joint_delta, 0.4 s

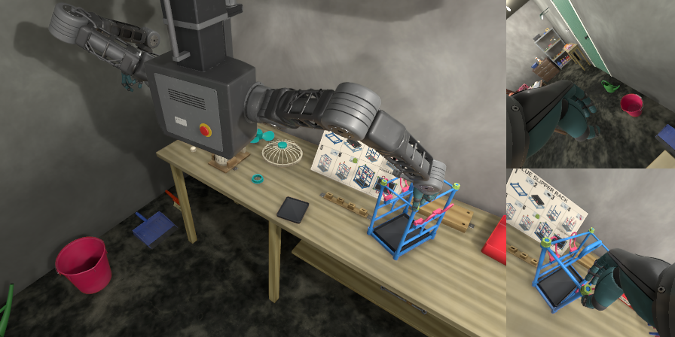R joints 46 133 -96 106 -13 22 104, 186 -694 295, -1 0 -100, 99 -15 -1, 29, tips 15 25 124, 24 68 125, 7 69 126, -10 41 66. L joints 43 144 -54 140 108 -101 166, 113 522 453, -1 1 -100, 95 -30 -1, 26, tips 15 -26 124, 24 -68 126, 6 -67 125, -10 -40 66. Torso joints 515. Base. Camera -733 -682 1078, 64 44 -63, 55 -84 -3

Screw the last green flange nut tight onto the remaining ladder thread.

R602384505294387900191501t500500500i500500500m500501500r500500500 L499499499500499501501501t500501500i500499500m500499500r500500500 T501 B500500500
